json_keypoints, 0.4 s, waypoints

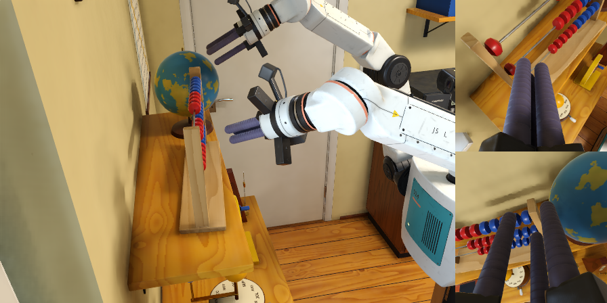R 707 -196 718, 88 -8 -47, 16 -88 44, 35. L 714 164 655, 63 -64 -44, -71 -71 0, 8. Camera 811 863 1002, -10 -87 -48, -99 15 -6
{"right": {"points": [601.5, -187.0, 774.2, 702.7, -171.5, 705.8, 711.5, -220.5, 730.2]}, "left": {"points": [637.7, 240.2, 707.6, 704.0, 154.0, 654.9, 723.8, 173.9, 654.8]}}

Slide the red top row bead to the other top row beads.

{"right": {"points": [637.3, -188.1, 759.0, 738.7, -173.6, 690.5, 747.1, -222.6, 715.0]}, "left": {"points": [652.6, 241.4, 706.4, 721.0, 157.4, 653.7, 735.3, 171.4, 653.6]}}
